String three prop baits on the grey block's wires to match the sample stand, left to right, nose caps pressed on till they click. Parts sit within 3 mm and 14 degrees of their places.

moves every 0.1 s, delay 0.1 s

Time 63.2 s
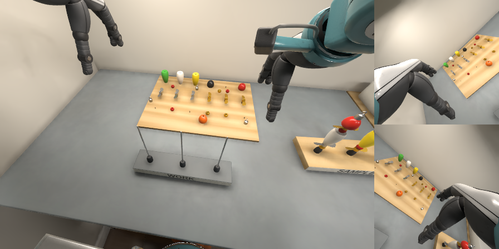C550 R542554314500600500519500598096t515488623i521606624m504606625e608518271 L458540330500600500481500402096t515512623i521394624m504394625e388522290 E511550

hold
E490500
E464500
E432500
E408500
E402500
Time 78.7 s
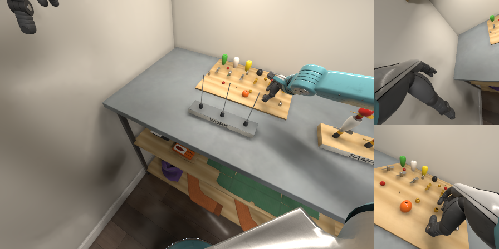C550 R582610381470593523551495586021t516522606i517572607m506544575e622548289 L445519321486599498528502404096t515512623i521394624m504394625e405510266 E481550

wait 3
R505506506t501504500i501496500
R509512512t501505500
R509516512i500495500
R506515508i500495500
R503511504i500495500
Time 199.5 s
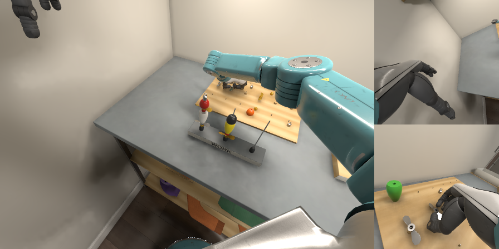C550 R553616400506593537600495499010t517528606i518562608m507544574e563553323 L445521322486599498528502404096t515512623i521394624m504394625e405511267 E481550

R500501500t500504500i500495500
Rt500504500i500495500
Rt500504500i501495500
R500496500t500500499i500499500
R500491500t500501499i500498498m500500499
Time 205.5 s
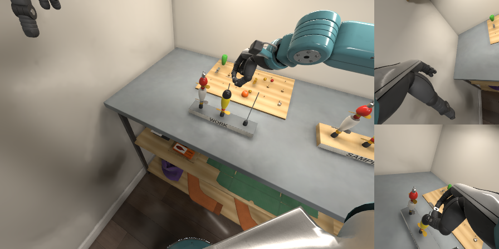C550 R536575355462592505502495600001t518534606i518556608m507544563e620536294 L445520322486599498528502404096t515512623i521394624m504394625e405510267 E481550

hold
R497501500500498500500
R494501500500497500500
R493502500500497500500
R495503500500497500500
R497504500
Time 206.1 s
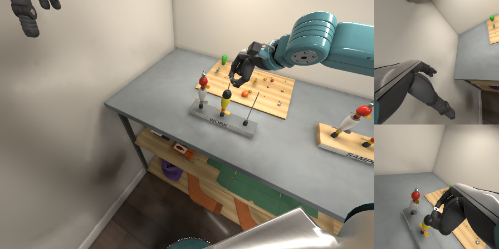C550 R535575355462592504499495600001t518534606i518556608m507544563e619536295 L445520322486599498528502404096t515512623i521394624m504394625e405510267 E481550

R499505500500498500500t499504498m500501500
R499506500
R500507500
R500511500e500499500
R500514500
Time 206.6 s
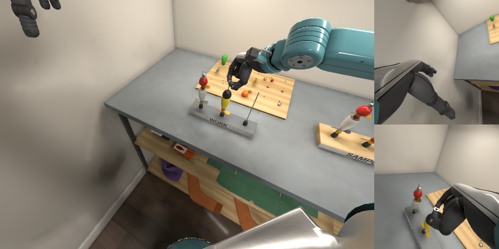C550 R534578355462592503496495600002t517534606i518556608m507545563e619537295 L445520322486599498528502404096t515512623i521394624m504394625e405510267 E481550

R500514500
R500513500
R500508500
hold
hold
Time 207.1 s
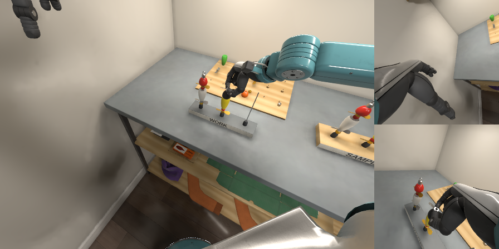C550 R534585355462592503496495600002t517534606i518556608m507545563e619538295 L445521322486599498528502404096t515512623i521394624m504394625e405511267 E481550

hold
R500500500t500503498i501495497
R500501500t500501499i500498499
Rt500499500i500501500
Rt500498500i500501500
R500499500t500497500i500502500
R501496500t500497500i500502500
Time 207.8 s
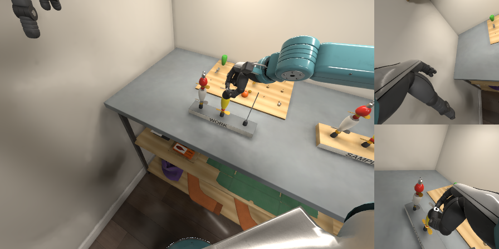C550 R534585355462592503496495600004t517533607i518558609m507545563e619538295 L445521322486599498528502404096t515512623i521394624m504394625e405511267 E481550

R505493500t500494501i499507500m500499502
R512491501t499491500i498512499m500499505
R522489505t499492499i498512499m500498507
R530490511t499495499m500499507
R536498521500501500500m499500506
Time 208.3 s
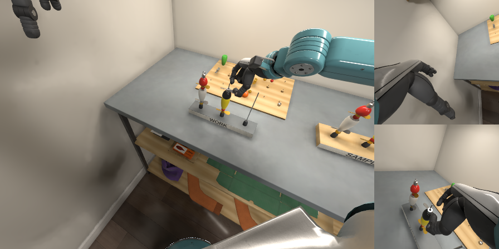C550 R539581355462592503496495600018t517523606i517569608m507544568e621537292 L445521322486599498528502404096t515512623i521394624m504394625e405511267 E481550

R538508530i500501500
R537516536500501500500
R535520538501502500500m500500501
R533524538501502499500
R532528537500502499500
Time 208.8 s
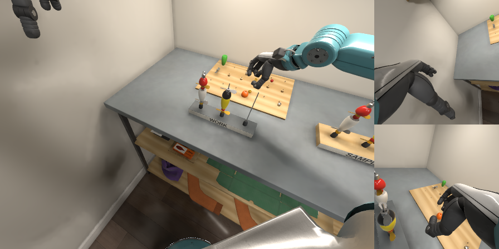C550 R556584369462592503497495600022t516521606i517572608m506544574e623539289 L445521322486599498528502404096t515512623i521394624m504394625e405511267 E481550

R527534532500502500500
R521540525501502500500e489505516
R513540516
R507534510
R503525507
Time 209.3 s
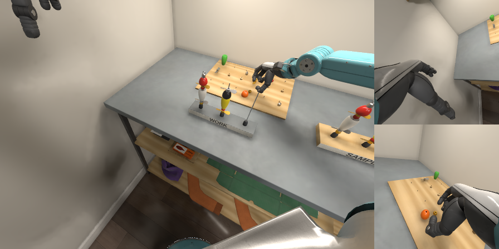C550 R570603386462592505500495600022t516521606i517572608m506543574e618541296 L445521322486599498528502404096t515512623i521394624m504394625e405510267 E481550

R501515507
R500508505500501500500
R500504503
hold
hold
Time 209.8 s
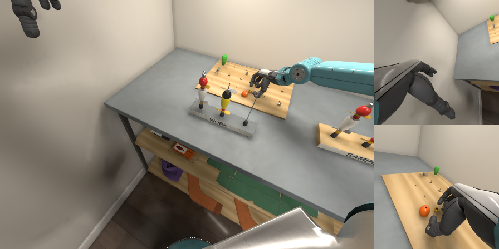C550 R570611389462592505501495600022t516521606i517572608m506543574e615544299 L445521322486599498528502404096t515512623i521394624m504394625e405510267 E481550

hold
R501506508t501505500i501495500
R502512515
R501515515i501495500
R501515510i500495500
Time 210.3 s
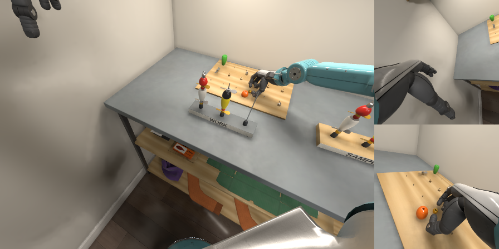C550 R571615393462592505501495600016t517525606i518568608m506543574e613545302 L445521322486599498528502404096t515512623i521394624m504394625e405510267 E481550

R501511505t500501500i500495500
R500506502t500502500i500495500
R500502500t500503500i500495500
R500502500t500504501i501495500
Rt500505501i501495500
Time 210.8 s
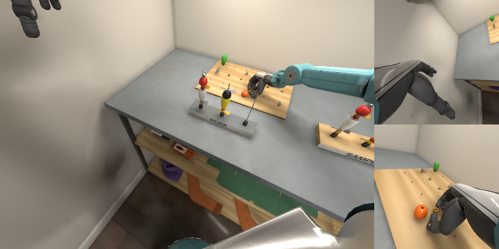C550 R571618395462592505501495600010t518527606i518561608m506543574e610548304 L445521322486599498528502404096t515512623i521394624m504394625e405510267 E481550

Rt500505500i501495500
R500499500t500505500i500495500
R500494500t500505500i500495500
R499486499t500501499i500498499
R497478496t500503498i501497497m500500498
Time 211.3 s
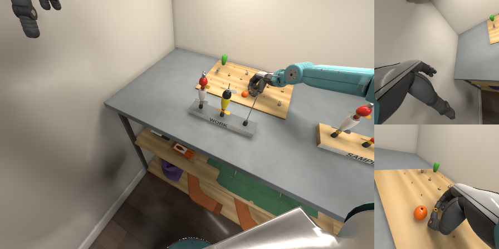C550 R571616394462593505501495600003t518531608i518556609m506543574e610547304 L445521322486599498528502404096t515512623i521394624m504394625e405510266 E481550

R492471490t500505496i501495495m500500497
R486467484500501500500m500500497
R481466476500503500500t500505498i501492497m500500497
R476466470500504500500i501492497m500500497
R474467467500504500500m500500497
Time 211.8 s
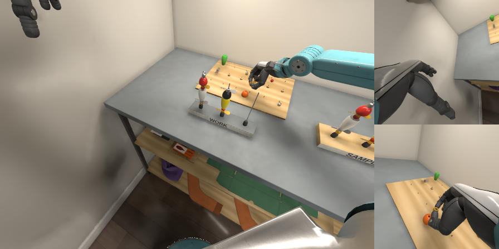C550 R565601386463593507504495600002t518533607i518557608m506543570e616542298 L445521322486599498528502404096t515512623i521394624m504394625e405510267 E481550

R474468467499504500500
R474468467499504500500m500500497
R473468467499504501500
R473468467500504501500m500500497
R473469467500504500500e499491502
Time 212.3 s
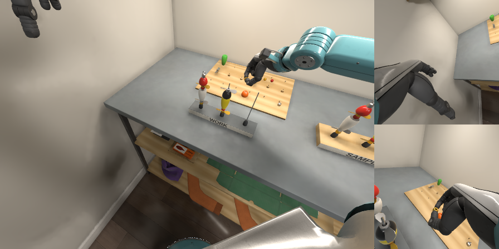C550 R551584369463592509512495599002t518533607i518557609m506543566e621538292 L445521322486599498528502404096t515512623i521394624m504394625e405510267 E481550

R472472467499504500500m500501498e496489506
R472475468499503500500
R476486474
R482497483
R490505494t500503497i501493496m500501499
